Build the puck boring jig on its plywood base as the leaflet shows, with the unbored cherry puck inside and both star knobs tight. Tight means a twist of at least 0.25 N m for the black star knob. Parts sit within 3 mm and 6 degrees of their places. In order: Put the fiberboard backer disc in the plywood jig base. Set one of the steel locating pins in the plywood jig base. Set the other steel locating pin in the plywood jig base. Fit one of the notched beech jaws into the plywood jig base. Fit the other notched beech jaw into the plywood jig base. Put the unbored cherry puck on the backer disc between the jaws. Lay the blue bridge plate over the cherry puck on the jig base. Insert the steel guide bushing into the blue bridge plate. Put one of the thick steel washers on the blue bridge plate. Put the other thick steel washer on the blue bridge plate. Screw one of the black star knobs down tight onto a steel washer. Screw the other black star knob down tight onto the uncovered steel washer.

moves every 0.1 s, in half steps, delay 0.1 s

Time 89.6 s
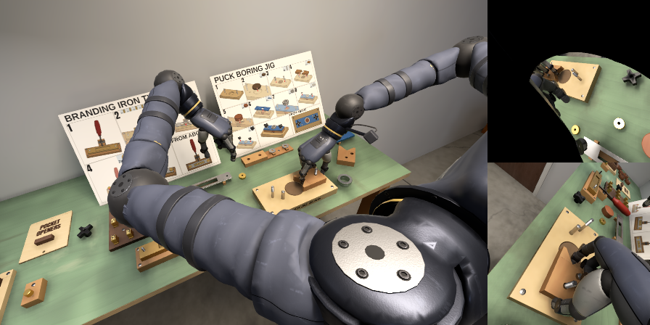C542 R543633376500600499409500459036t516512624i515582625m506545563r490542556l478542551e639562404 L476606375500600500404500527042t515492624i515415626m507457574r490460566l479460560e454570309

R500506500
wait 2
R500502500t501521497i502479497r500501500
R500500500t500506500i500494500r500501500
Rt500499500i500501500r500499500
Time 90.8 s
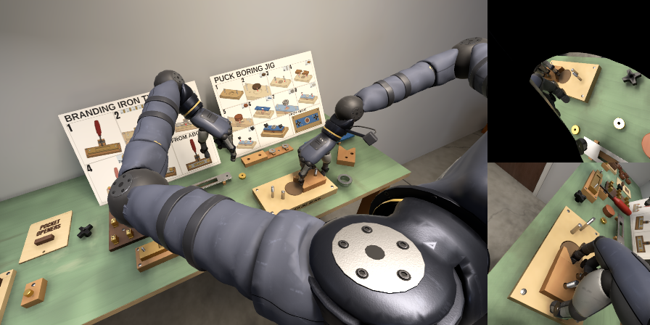C542 R543634376500600499409500459046t516506625i515588626m506545564r490542557l478542551e639563404 L476606375500600500404500527042t515492624i515415626m507457574r490460566l479460560e454570309

R501484499m500500506l501499504e501482501
R501470501m500501504r500500504e503480500
R512458511500510500500m500501503r500500502l500500502e523476496
R526452522500522500500t500502500i500498500r500500503l500499503e542474490
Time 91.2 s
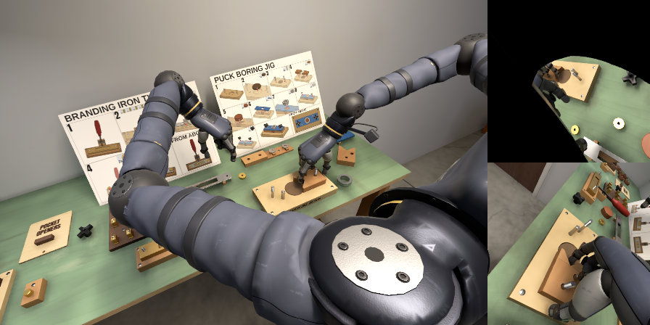C542 R543630376500600499409500459049t515503625i515591626m506543573r490540563l478540557e639560404 L476606375500600500404500527042t515492624i515415626m507457574r490460566l479460560e454571309

R545464534500530500500t500507500i500494500m499500500r500500501
R558476546500534500500t500502500i500498500m500500501r500500501
R566490553500534500500t500508500i500492500m500500499r500500499l501500500
R564496554501534499500t500498500i500502500m500500501r500500501l501500500
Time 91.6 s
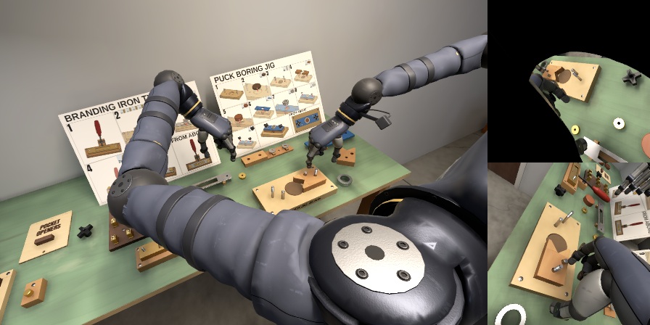C542 R552623383499600500402499479043t515507625i515586626m506544574r490540566l478539559e652556400 L476606375500600500404500527042t515492624i515415626m507457574r490460566l479460560e454570309

R564500554501536499500
R564504554499536499500r500500501
R564510554499536499500
R563514553501534499500e552502464
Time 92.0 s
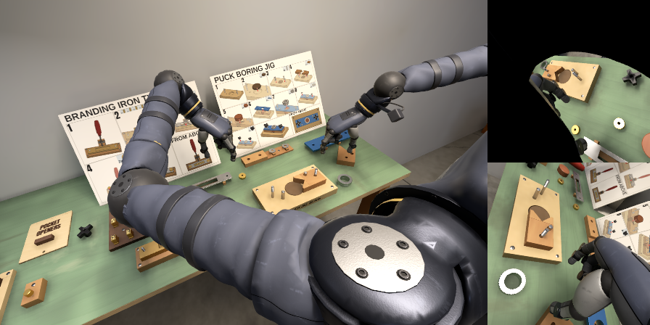C542 R566622395500600500400500505045t515506625i515588626m506544575r490540566l479539559e668557392 L476606375500600500404500527042t515492624i515415626m507457574r490460566l479460560e454570309

R556522546501532499500e543504469
R545528537500528500500e530506476
R526530522500520500500
R510526510501512499500
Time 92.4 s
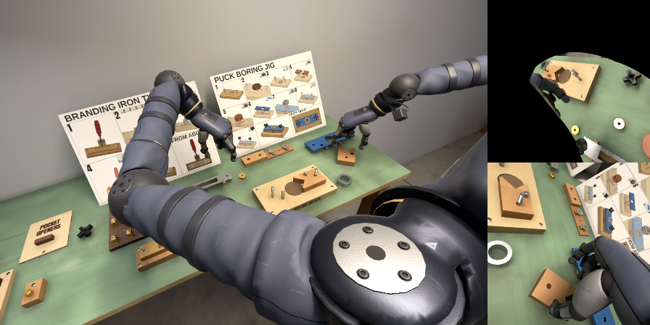C542 R578627405500600500404500529046t515505625i515588626m506544575r490540566l479539559e677558385 L476606375500600500404500527042t515492624i515415626m507457574r490460566l479460560e454571309

R501516501
hold
hold
R499512499
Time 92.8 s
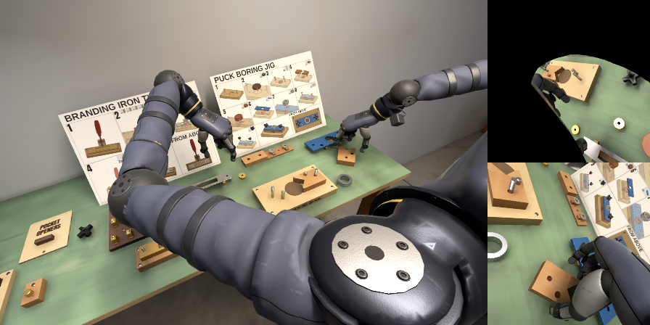C542 R579631406500600500406500534046t515505625i515588626m506544575r490540566l479539559e678559385 L476606375500600500404500527042t515492624i515415626m507457574r490460566l479460560e454571309

R497524500
R499530501499500501500
R500528500t500503500i500497500
R501526499t500504500i500496500
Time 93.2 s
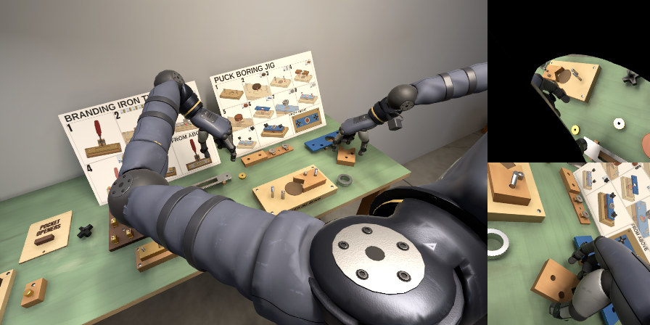C542 R579635406500600500406500534046t515505625i515588626m506544575r490540566l479539559e677560386 L476606375500600500404500527042t515492624i515415626m507457574r490460566l479460560e454571309

R501522499i500496500
R500512500t500504500i500496500
Ri500496500
Rt500503500i500496500
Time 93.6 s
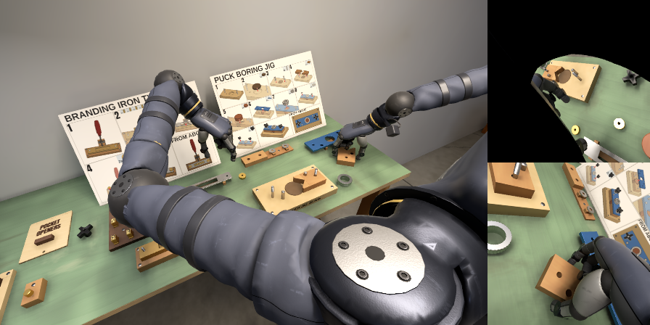C542 R579639406500600499406500534040t515509625i515584626m506544575r490540566l479539559e676562386 L476605375500600500404500527042t515492624i515415626m507457574r490460566l479460560e454571309

Rt500503500i500495500
Rt500503500i500495500
Rt500499500i500499500
Rt500510499i501490499m500500498r500500498l500500499
Rt501522497i502479496m500500497r500500497l500500497
R500496500t502530494i503472493
R499482499500502500500m500500497r500500497
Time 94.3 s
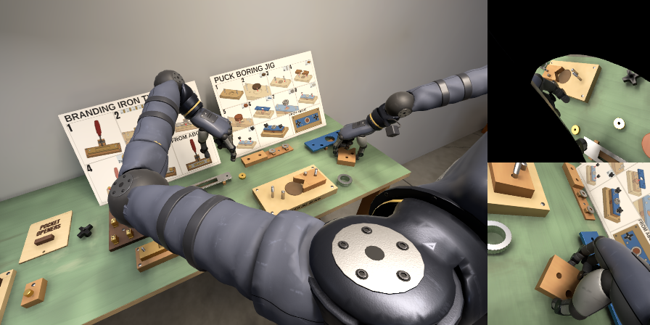C542 R579639406500600500406500534034t515513624i515578625m506544573r490540565l479539558e676562387 L476606375500600500404500527042t515492624i515415626m507457574r490460566l479460560e454571309

R496464496500506500500t502531493i503471493m500500497r500500497l501501498
R478446485500514500500m500500497l501501498
R458434472500522500500m500500497r500500497l501501498
R436438457500526500500m501500497l500500498e449488537
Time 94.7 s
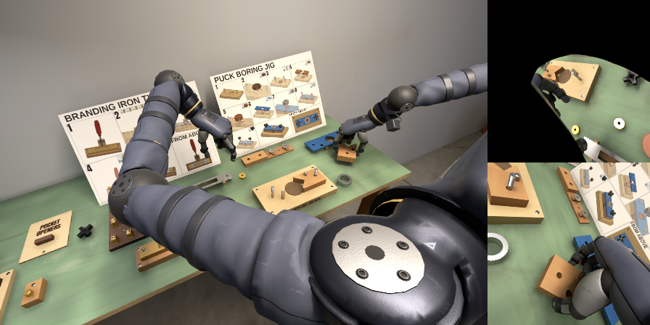C542 R577632405500600500408500539033t515514624i515578625m506544570r490540561l479540555e676560386 L476605375500600500404500527042t515492624i515415626m507457574r490460566l479460560e454571309

R420452448500528500500e420488554
R412464442500530500500m500500497r500501497l500500498
R409472440500530500500
R407478438500530500500m500500497l500501498
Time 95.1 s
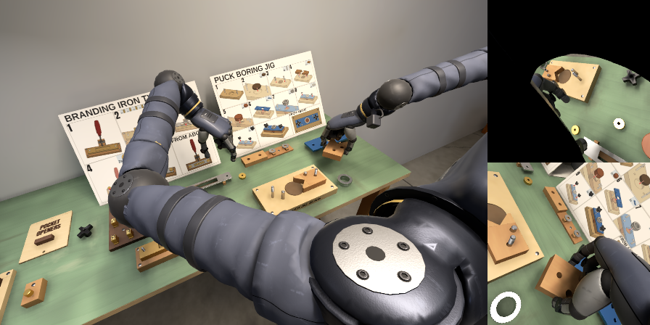C542 R561621394500600500418500557033t515514624i515578625m507544566r490540559l479540553e660559397 L476606375500600500404500527042t515492624i515415626m507457574r490460566l479460560e454571309

R408480437500530500500
R408480437500530500500m500501498r500501499l500501499e335500522
R408482437500530500500e336494506
R407484438500530500500e337496488
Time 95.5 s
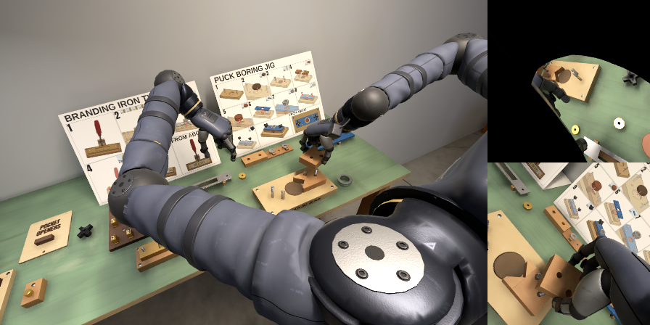C542 R542617381499600500432500574033t515514624i515578625m507544563r490541557l478541551e628560405 L476605375500600500404500527042t515492624i515415626m507457574r490460566l479460560e454570309

R408488437500530500500r499501499l500501500e343502472
R414496442500528500500
R426506450500524500500
R452520466500516500500
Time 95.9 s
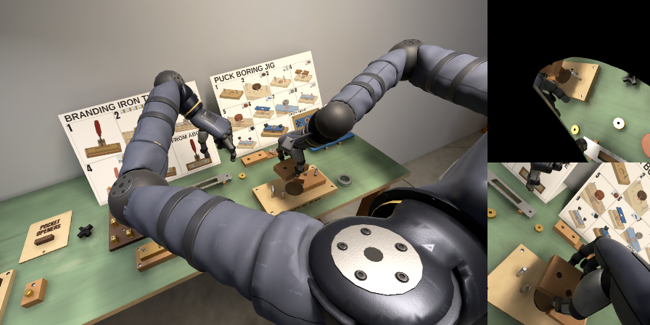C542 R522615368500600500451500587033t515514624i515578625m506545563r490542556l478542551e595560400 L475606375500600500404500527042t515492624i515415626m507457574r490460566l479460560e454571310

R477526481501510501500
R494518495
R500508500500502500500
hold
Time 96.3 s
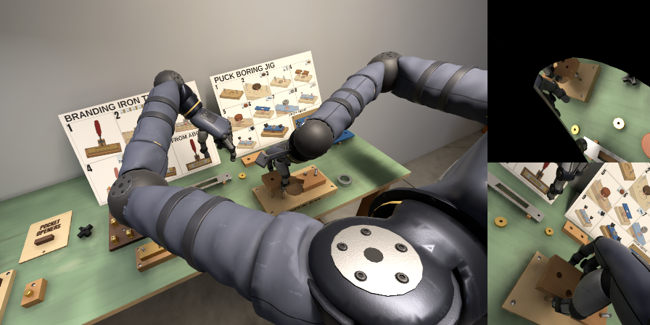C542 R515619363499600500459499591033t515514624i515578625m506545563r490543556l478542551e584564395 L476606375500600500404500527042t515492624i515415626m507457574r490460566l479460560e454571310

hold
hold
R500504500
R501508501
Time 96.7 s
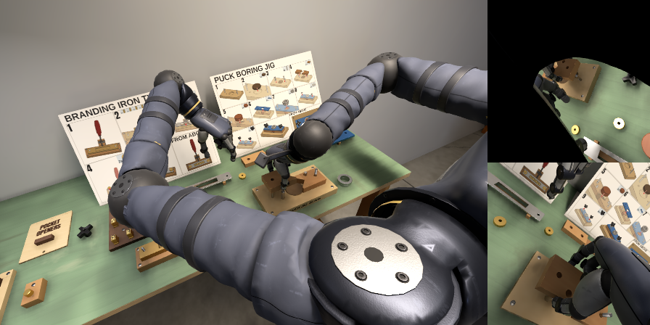C542 R515619363500600500459500591033t515514624i515578625m506545563r490543556l478542551e584564395 L476606375500600500404500527042t515492624i515415626m507457574r490460566l479460560e454571310

R501510501
R500506500499500501500
R500506500
R500508500
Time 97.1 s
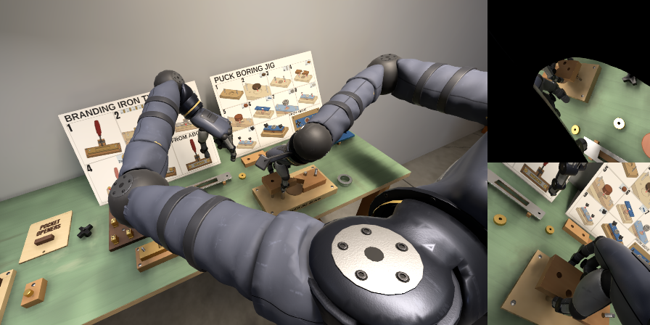C542 R515621364499600500459500591033t515514624i515578625m506545563r490543556l478542551e585565395 L476606375500600500404500527042t515492624i515415626m507457574r490460566l479460560e454571309

R501512499
R501512499
R500512500
R500510500e499498499
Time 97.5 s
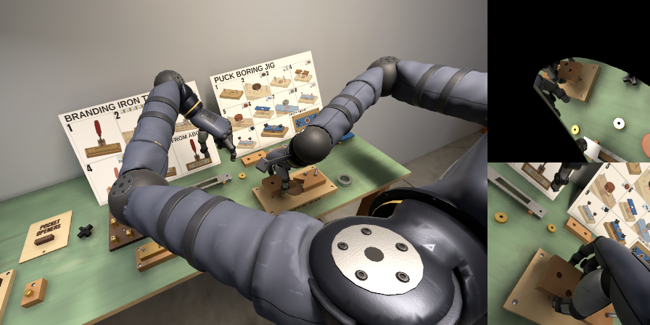C542 R515623363499600499459500591033t515514624i515578625m506545563r490543556l478542551e585567395 L476606375500600500404500527042t515492624i515415626m507457574r490460566l479460560e454571309

R500510500
R500510500
R501512499
R500510500
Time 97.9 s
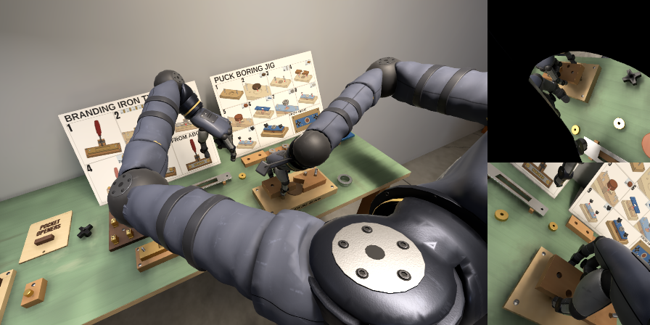C542 R515626364499600500459500591033t515514624i515578625m506545563r490543556l478542551e585567395 L476606375500600500404500527042t515492624i515415626m507457574r490460566l479460560e455570309

R500510500
R501512499
R501512499
R500510500
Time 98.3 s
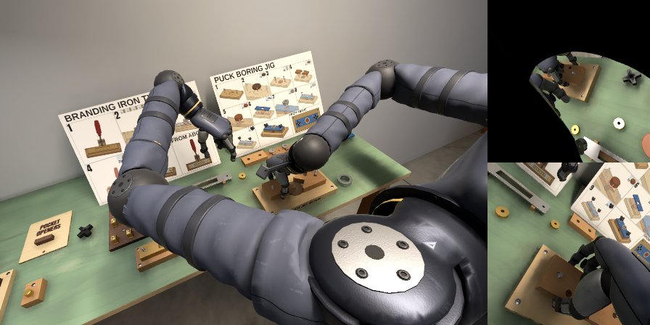C542 R515628364499600500459500591033t515514624i515578625m506545563r490543556l478542551e585569395 L476606375500600500404500527042t515492624i515415626m507457574r490460566l479460560e454570309

R500510500
R500510500
R500510500
R500512500
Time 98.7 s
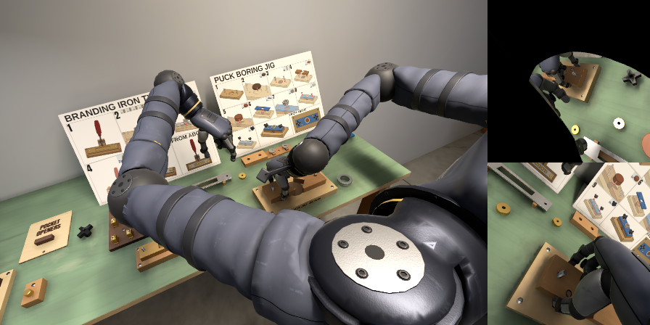C542 R515631363499600499459500591033t515514624i515578625m506545563r490543556l478542551e585570395 L476606375500600500404500527042t515492624i515415626m507457574r490460566l479460560e454570309

R500512500
R501510499
R501510499
R500508500
